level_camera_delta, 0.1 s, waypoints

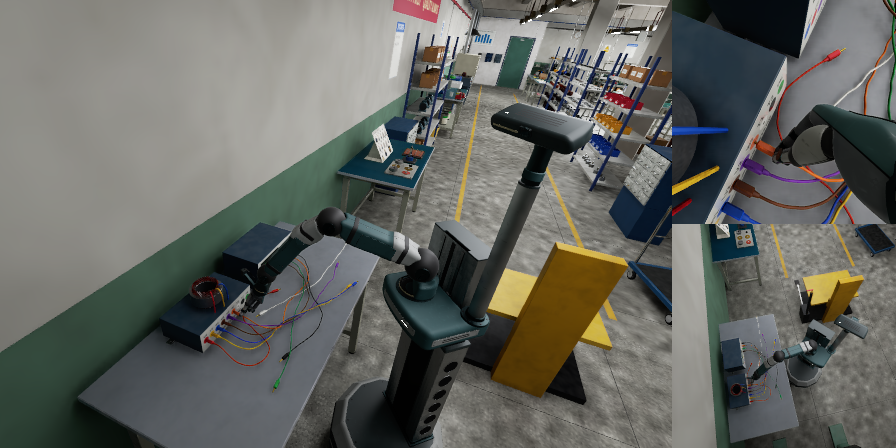R -297 1052 1003, -61 67 -43, 29 69 66, 0, tips 13 43 125, 16 53 126, 7 44 75. Base. Camera 1108, 4 51 86, 100 -8 0

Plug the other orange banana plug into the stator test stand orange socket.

R482498506501500502501t505532485i508466481m500500497 B501500499
